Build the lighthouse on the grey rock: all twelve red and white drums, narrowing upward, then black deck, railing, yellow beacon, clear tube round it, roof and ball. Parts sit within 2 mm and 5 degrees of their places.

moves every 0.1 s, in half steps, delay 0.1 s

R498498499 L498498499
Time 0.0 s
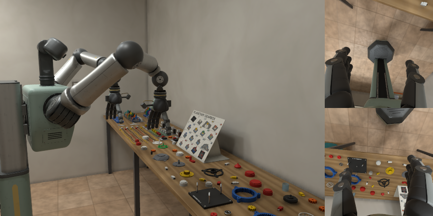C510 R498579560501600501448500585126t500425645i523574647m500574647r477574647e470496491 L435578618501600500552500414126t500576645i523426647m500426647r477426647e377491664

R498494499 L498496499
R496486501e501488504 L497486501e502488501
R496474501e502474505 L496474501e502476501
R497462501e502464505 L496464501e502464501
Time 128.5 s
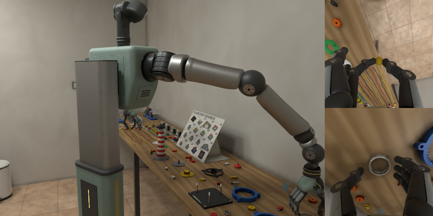C510 R641649490500600500400500507072t500455645i523544647m500544647r477543647e582526500 L441617733500600500400500506012t500516644i523423645m500487646r477422645e391508693

Re499510502
hold
hold
hold
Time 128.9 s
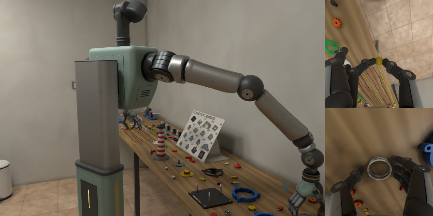C510 R640651490500600500400500508072t500455645i523544647m500544647r477543647e581527500 L441617733500600500400500506012t500516644i523423645m500487646r477422645e390508693

hold
hold
R497496501
hold
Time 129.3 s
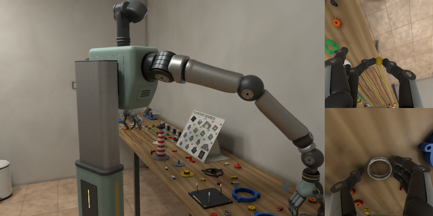C510 R640651490500600500400500508072t500455645i523544647m500544647r477543647e581527500 L441617733500600500400500506012t500516644i523423645m500487646r477422645e391508693

hold
hold
R498500499t500503500i500497500m500497500r500496500
R498502499t500507500i500493500m500493500r500493500
Rt500510500i500490500m500490500r500490500
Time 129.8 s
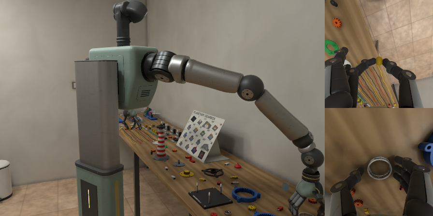C510 R640651490500600500400500508067t500457645i523541647m500542647r477540647e581527501 L441617733500600500400500506012t500516644i523423645m500487646r477422645e390508693

Rt500510500i500495500m500490500r500495500
Rt500505500i500495500m500495500r500495500
Rt500501500i500499500m500499500r500499500
Rt500512497i500493499m500493499r500494499
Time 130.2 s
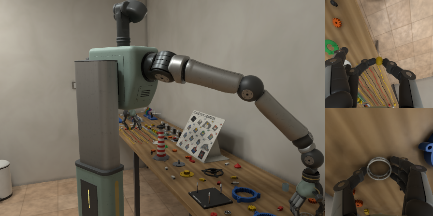C510 R640651490500600500400500508054t500463645i523535647m500536647r477534647e581527501 L441617733500600500400500506012t500516644i523423645m500487646r477422645e390508693

Rt500525493i500488497m500487497r500488497
R498496499t500530490i500485496m500483496r500485496
R498490499t500521494i500492498r500490498 Lm500518492
R497474501t500517496i500492499m500485498r500490499
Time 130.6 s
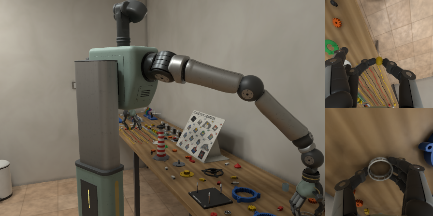C510 R641650490500600500400500508049t500469644i523529645m500536646r477530645e581527500 L441617733500600500400500506012t500516644i523423645m500487646r477422645e390508693

R496454501t500512498i500495500m500487499r500493500
R490428509t500509499i500496500m500489499r500495500
R480412520t500507499i500498500m500491499r500496500
R464414540t500505500i500500501m500492499r500498500
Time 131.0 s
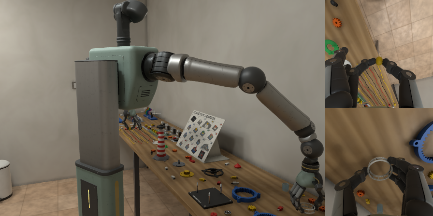C510 R638634494501600500400501508050t500467645i523529646m500536647r477530647e578516491 L441617733500600500400500506012t500516644i523423645m500487646r477422645e390508693

R451426559t500504500i500501500m500493499r500499500
R444440573t500503500i500501500m500494499
R439452580t500502500r500500499
R436464583i500501500m500495500r500501500
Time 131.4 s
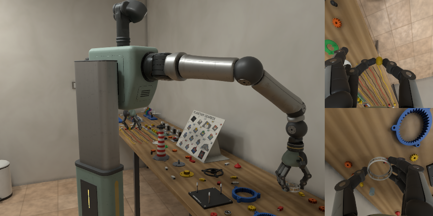C510 R626622510501600500400501508052t500466645i523530646m500535647r477530646e571510479 L441617733500600500400500506012t500516644i523423645m500487646r477422645e391508693

R431472586
R432476584m500494499r500499500
R431476586t500504499i500499500m500493499
R433476586
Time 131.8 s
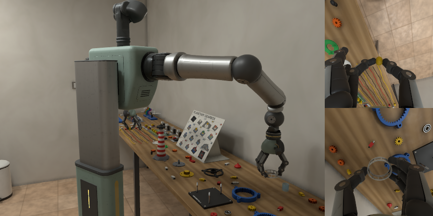C510 R613617527501600500400501508051t500466645i523530646m500535647r477530646e570509478 L441617733500600500400500506012t500516644i523423645m500487646r477422645e391508693

R432478588m500494499
R434478585
R434478585
R432478584
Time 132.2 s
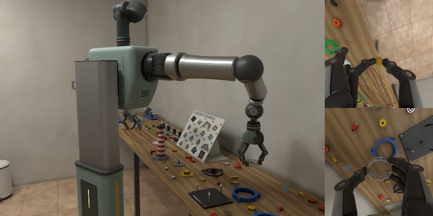C510 R598613546501600500400501508051t500466645i523529646m500535647r477530646e575510484 L441617733500600500400500506012t500516644i523423645m500487646r477422645e391508693

R431478586
R433478586e542498568
R433476586e541494581
R436476585e538494584
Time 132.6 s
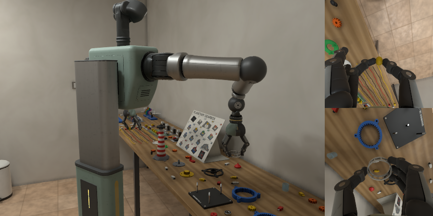C510 R582607568501600500400501508051t500466645i523529646m500535647r477530646e582510498 L441617733500600500400500506012t500516644i523423645m500487646r477422645e391508693

R432478582
R432476584
R433478586e527478616 Le504500501
R433478586e519460626 Le504502501
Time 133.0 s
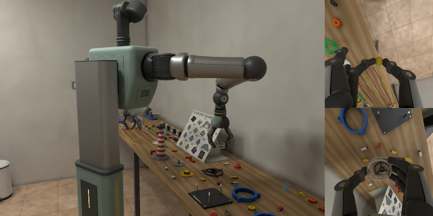C510 R569603585500600500400500508051t500466645i523529646m500535647r477530646e589508519 L441617733500600500400500506012t500516644i523423645m500487646r477422645e390508693

R433476586e507452630
R432478584e499456623
R434476583
R434476583e477472617
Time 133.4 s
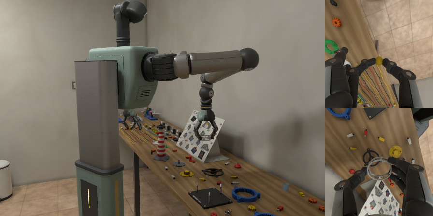C510 R552598606500600500400500508051t500466645i523529646m500535647r477530646e589498546 L440617733500600500400500506012t500516644i523423645m500487646r477422645e391508693

R434480583e467466616
R436476585e462472607
R436476585e455484603
R434478585e448478598
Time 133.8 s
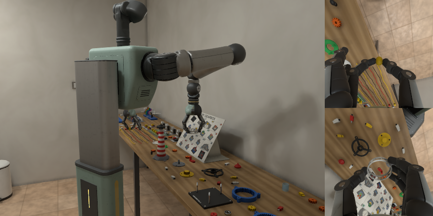C510 R540593623500600500400500508051t500466645i523529646m500535647r477530646e581492570 L440617733500600500400500506012t500516644i523423645m500487646r477422645e390508693

R434478585e438470595
R434478583e435478587
R434480583
R434482583
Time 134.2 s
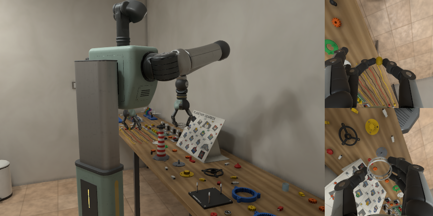C510 R525589643500600500400500508051t500466645i523529646m500535647r477530646e567488590 L440618733500600500400500506012t500516644i523423645m500487646r477422645e390508693

R434486583
R434488585
R434490585
R434490583e404502561
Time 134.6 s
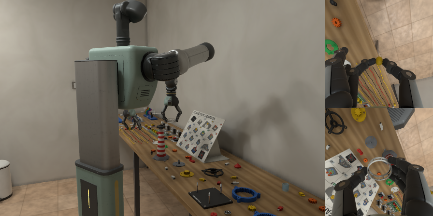C510 R509586664499600499400500508051t500466645i523529646m500535647r477530646e551489605 L440618733500600500400500506012t500516644i523423645m500487646r477422645e390508693

R438494578
R452496562
R467498539
R486498516
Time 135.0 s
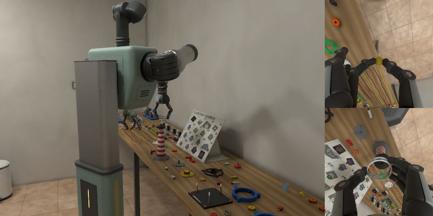C510 R499586676500600499400500508051t500466645i523529646m500535647r477530646e534490614 L440618733500600500400500506012t500516644i523423645m500487646r477422645e390508693

hold
R503498497
hold
R499502497
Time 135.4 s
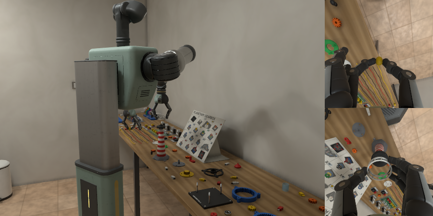C510 R499586677500600500400500508051t500466645i523529646m500535647r477530646e533490614 L441617733500600500400500506012t500516644i523423645m500487646r477422645e390508693

R498520495
R498536493
R498544493
R499542496
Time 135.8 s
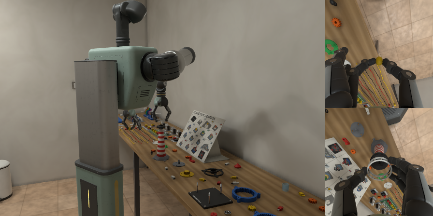C510 R499593677500600500400500508051t500466645i523529646m500535647r477530646e533495615 L440618733500600500400500506012t500516644i523423645m500487646r477422645e390508693

R499532496
R499520496
hold
hold
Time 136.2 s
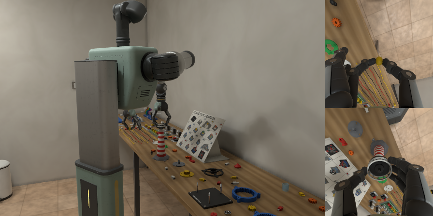C510 R499598677500600500400500508051t500466645i523529646m500535647r477530646e532498616 L440618733500600500400500506012t500516644i523423645m500487646r477422645e390508693

hold
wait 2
R501500496
R503500492
hold
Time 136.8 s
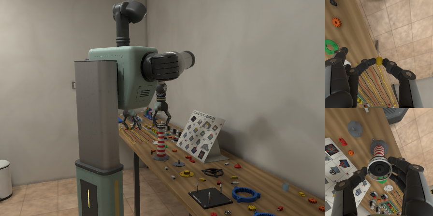C510 R499598676500600500400500508051t500466645i523529646m500535647r477530646e533498616 L440618733500600500400500506012t500516644i523423645m500487646r477422645e390508693

hold
R501500496
hold
Rt500503500m500496500 L502494494
R499498497499500497500t500501500m500499500 L508488488
Rt500499500i500501500m500501500r500501500 L517480481
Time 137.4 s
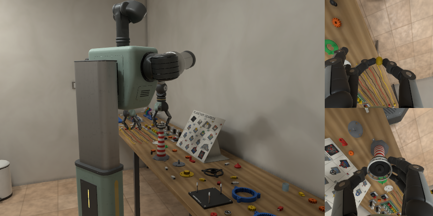C510 R499598676500600500400500508052t500465645i523529646m500535647r477530646e532498616 L441617732500600500400500506012t500516644i523423645m500487646r477422645e390508693

L527472471
Rt500499500i500502500m500501500r500502500 L534466463
Rt500498500i500502500m500501500r500502500 L541460455
Rt500495500i500505500m500504500r500505500 L547456451
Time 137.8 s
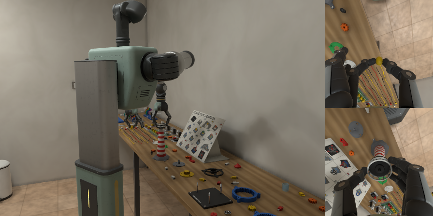C510 R499598676501600499400501508054t500464645i523530646m500537647r477531646e532498616 L447611726500600500400500506012t500516644i523423645m500487646r477422645e391505693

Rt500492500i500510500m500509500r500509500 L548458449
R501490498t500491500i500512500m500509500r500511500 L548460449e528480506
R501472498m500505500 L550460448
R507458492m500501500 L550462448
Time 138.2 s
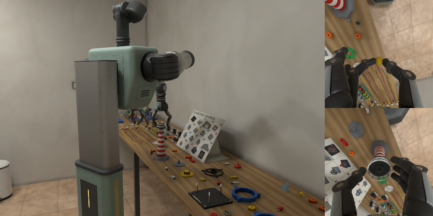C510 R499597677501600499400501508070t500457645i523540646m500545647r477541646e532496616 L458602716500600501400500506012t500516644i523423645m500487646r477422645e395501694

R521456478m500499500 L550464448
R541460464 L550464448e545474504
R564472446 L553468447e548464502
R579484435 L553470447e551474501
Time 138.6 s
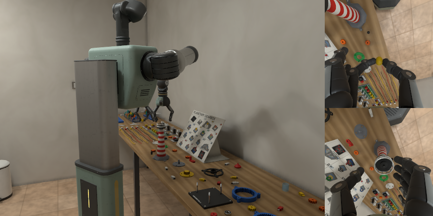C510 R507588670501600500400501508072t500455645i523543646m500545647r477543646e543490610 L471594704500600500400500506012t500516644i523423645m500487646r477422645e403496695

R582494430e580484448 L554472445e551476499
R582502430e575488444 L552474444e556470497
R582504432e570494440 L549476445e559474496
R582508430e567498437 L553478447
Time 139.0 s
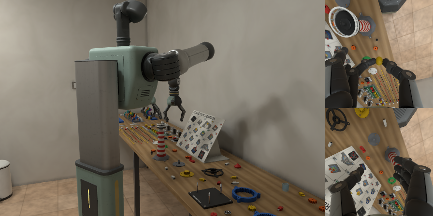C510 R524588657501600500400501508072t500454645i523543646m500544647r477543646e561487597 L481589694500600500400500506012t500516644i523423645m500487646r477422645e414490694

R582510430 L554482443
R582510432 L554484445e564478489
R584512430 L547486451e563472484
R582512430 L540488459e552482487
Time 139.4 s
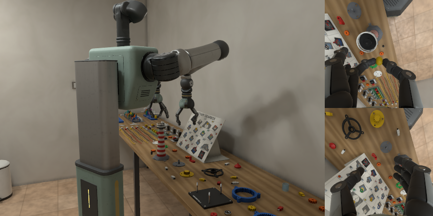C510 R544590640500600500400500508072t500454645i523543646m500544647r477543646e574487581 L494585681500600500400500506012t500516644i523423645m500487646r477422645e427485692

R582514430 L529492468
R582514432 L518494479
R579516433
R579518433e527510429 L499500497
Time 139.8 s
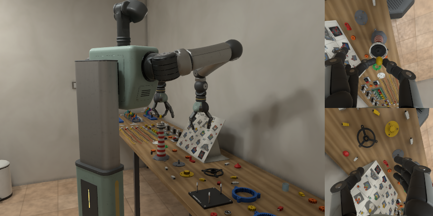C510 R560593627501600500400501508072t500454645i523543646m500544647r477543646e584489563 L499584677500600500400500506012t500516644i523423645m500487646r477422645e432484691

R579518435e523508430
R579520433500500500500e518508432
R579520433e517518430
R579522433e516536431
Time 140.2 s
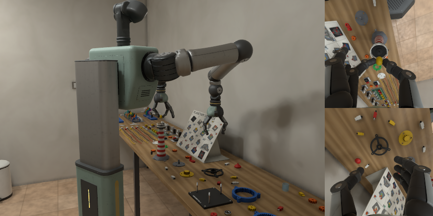C510 R580599611500600500400500508072t500454645i523543646m500544647r477543646e588491546 L499585677500600500400500506012t500516644i523423645m500487646r477422645e432485691

R579524435
R579526435
R579526435e504530448
R579526435e502532454
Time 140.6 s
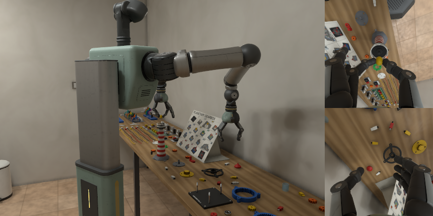C510 R599605596500600500400500508072t500454645i523543646m500544647r477543646e590498531 L499584677500600500400500506012t500516644i523423645m500487646r477422645e432484691

R576528436
R576530436e499526468
R576528436e497530471
R576530436e499526480
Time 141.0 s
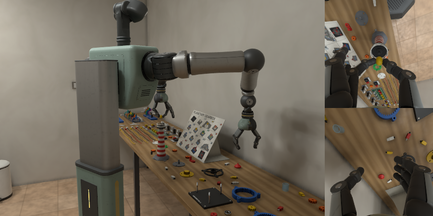C510 R614611584500600500400500508072t500454645i523543646m500544647r477543646e590504522 L499585677500600500400500506012t500516644i523423645m500487646r477422645e432485691

R575530438e500516494
R577530438e503520503
R575534438e501528509
R573532439e501530515
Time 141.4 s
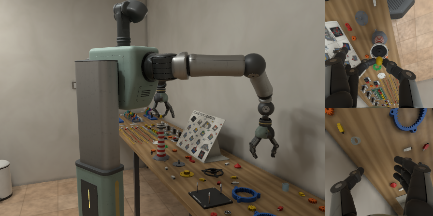C510 R632618570500600500400500508072t500454645i523543646m500544647r477543646e590509521 L499584677500600500400500506012t500516644i523423645m500487646r477422645e432485691

R572528441
R564526446
R548518460
R528510474
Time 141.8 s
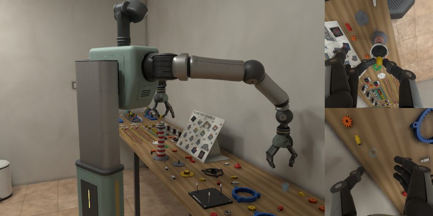C510 R647625557500600500400500508072t500454645i523543646m500544647r477543646e590515526 L499584677500600500400500506012t500516644i523423645m500487646r477422645e432485691

R511504487
hold
hold
R496496501500500500500
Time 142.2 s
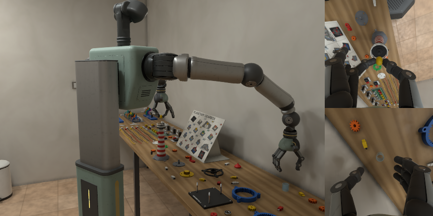C510 R650626555500600500400501507072t500454645i523543646m500544647r477543646e590516527 L499584677500600500400500506012t500516644i523423645m500487646r477422645e432485691

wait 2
L496498501
hold
L496498501
hold
